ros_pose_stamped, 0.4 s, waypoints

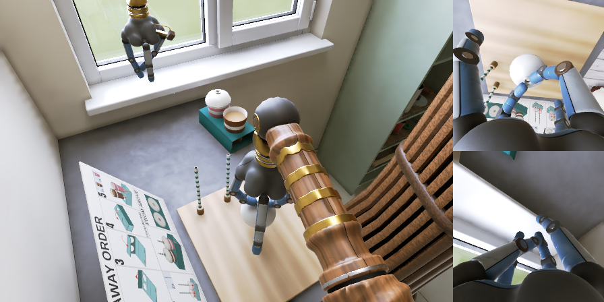R 843 -376 1069, 0 0 -100, 97 24 0, 0, tips 0 27 160, 32 5 189, -1 35 190, -32 3 189. L 519 117 975, 0 1 -100, -98 19 0, 13, tips 0 16 162, 117 0 177, 0 -17 162, -117 0 176. Base. Camera 630 488 1585, -4 -67 -74, -100 5 1
right_pose: {position: {x: 0.8430, y: -0.3760, z: 1.0694}, orientation: {x: 0.615, y: 0.788, z: 0.000, w: 0.001}}
right_gripper: {position: 0.0000}
right_thumb: {thumb_x: 0.0000, thumb_y: 0.0274, thumb_z: 0.1605}
right_index: {index_x: 0.0318, index_y: 0.0051, index_z: 0.1890}
right_middle: {middle_x: -0.0010, middle_y: 0.0355, middle_z: 0.1899}
right_ring: {ring_x: -0.0321, ring_y: 0.0033, ring_z: 0.1894}
left_pose: {position: {x: 0.5192, y: 0.1174, z: 0.9747}, orientation: {x: -0.637, y: 0.771, z: 0.001, w: 0.004}}
left_gripper: {position: 0.0130}
left_thumb: {thumb_x: 0.0000, thumb_y: 0.0157, thumb_z: 0.1623}
left_index: {index_x: 0.1168, index_y: 0.0000, index_z: 0.1766}
left_middle: {middle_x: -0.0001, middle_y: -0.0169, middle_z: 0.1620}
left_ring: {ring_x: -0.1171, ring_y: 0.0000, ring_z: 0.1764}
base: {forward: 0.0000, left: 0.0000, turn_left: 0.000}

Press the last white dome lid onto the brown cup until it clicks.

right_pose: {position: {x: 0.8429, y: -0.3759, z: 1.0696}, orientation: {x: 0.615, y: 0.788, z: 0.000, w: 0.001}}
right_thumb: {thumb_x: 0.0000, thumb_y: 0.0285, thumb_z: 0.1595}
right_index: {index_x: 0.0319, index_y: 0.0051, index_z: 0.1890}
right_middle: {middle_x: -0.0010, middle_y: 0.0333, middle_z: 0.1890}
right_ring: {ring_x: -0.0317, ring_y: 0.0035, ring_z: 0.1900}
left_pose: {position: {x: 0.4907, y: 0.0306, z: 1.0148}, orientation: {x: -0.636, y: 0.772, z: 0.002, w: 0.001}}
left_gripper: {position: 0.0000}
left_thumb: {thumb_x: 0.0000, thumb_y: 0.0135, thumb_z: 0.1608}
left_index: {index_x: 0.1159, index_y: 0.0000, index_z: 0.1767}
left_middle: {middle_x: -0.0001, middle_y: -0.0121, middle_z: 0.1590}
left_ring: {ring_x: -0.1169, ring_y: 0.0000, ring_z: 0.1765}
